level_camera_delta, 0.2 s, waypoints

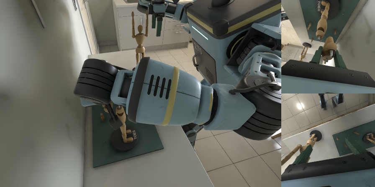R 81 258 762, 0 100 0, 13 0 -99, 110. L -116 338 320, -15 82 55, -96 0 -26, 37. Base. Camera 629, 0 69 72, 100 0 0

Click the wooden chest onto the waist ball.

R500500500 L526486506500500500490
